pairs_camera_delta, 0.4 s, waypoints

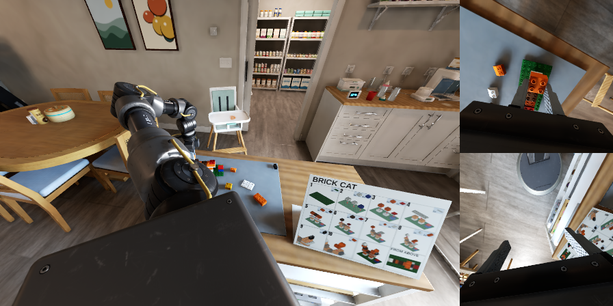R 340 302 137, 0 78 63, -39 -58 72, 110. L -208 21 869, 0 78 63, -6 -63 78, 31. Base. Head 67 39. Camera 690, 0 -78 -63

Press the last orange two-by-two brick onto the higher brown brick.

R: position x=+0 y=+0 z=+0 | L: position x=+1 y=+3 z=+2 rotation rx=+0.0 ry=-0.1 rz=+0.0 grip=-29 | base forward=+0 left=+0 turn_left=+0.0
